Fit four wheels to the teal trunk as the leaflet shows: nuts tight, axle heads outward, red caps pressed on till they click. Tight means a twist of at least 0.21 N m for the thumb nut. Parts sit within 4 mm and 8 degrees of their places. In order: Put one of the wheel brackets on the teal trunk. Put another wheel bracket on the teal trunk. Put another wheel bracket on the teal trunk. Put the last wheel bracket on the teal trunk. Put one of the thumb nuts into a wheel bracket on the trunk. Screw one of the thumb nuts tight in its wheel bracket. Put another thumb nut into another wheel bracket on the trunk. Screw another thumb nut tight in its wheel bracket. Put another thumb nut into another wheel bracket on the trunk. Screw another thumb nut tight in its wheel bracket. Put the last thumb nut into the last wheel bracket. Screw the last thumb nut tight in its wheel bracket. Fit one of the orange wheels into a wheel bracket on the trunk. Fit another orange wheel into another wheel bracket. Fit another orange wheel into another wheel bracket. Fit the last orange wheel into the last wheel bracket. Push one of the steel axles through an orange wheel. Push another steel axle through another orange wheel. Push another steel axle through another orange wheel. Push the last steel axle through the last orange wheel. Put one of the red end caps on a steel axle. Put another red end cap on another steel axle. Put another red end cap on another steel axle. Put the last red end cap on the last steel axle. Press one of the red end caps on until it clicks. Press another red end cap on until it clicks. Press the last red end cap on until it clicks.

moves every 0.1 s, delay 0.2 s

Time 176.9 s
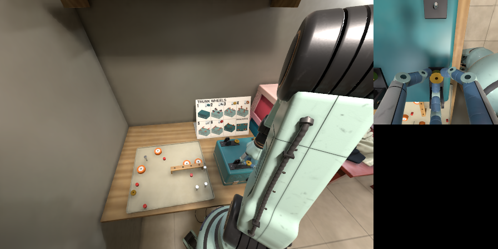C544 R579644328500600500458500409021t500483646i516510646m484510647e545514286

Rt500508497i489493495m512494495
R501500499499497500500t500503499i496498498m504498498
R501498499499493500500t500499500i501501500m499501500
R501497499500487500500t500497500i503502500m498502500
R500495499501470500500t500496500i504502500m497503500
R499493499500452500500
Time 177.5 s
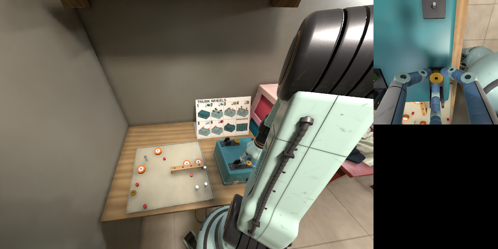C544 R579644328500600499460499408023t500481647i517510646m482510647e545514286

R500495499500444500500i501501500
R500498500500443500500t500498500i501500500m499501500
R500499500500444500500t500498500
R500499500500443501500m499500500
R500500500500442501500
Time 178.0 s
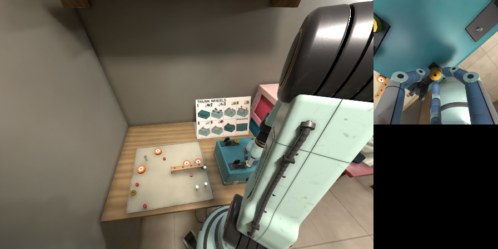C544 R579642328501600500543499410031t500477647i520512646m479513647e544513284

R500501500500443501500t500499500i501501501
R500500500500443500500
R500500500501443500500
R500500500500444501500
R500500500500444501500
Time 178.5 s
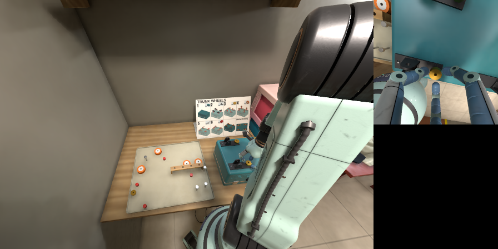C544 R579642328501600500600499497034t500475647i521513647m478513647e543513283

R500500500500444500500
R500500500500443500500
R500500500500444501500
R500500500500444501500
R500500500500443500500
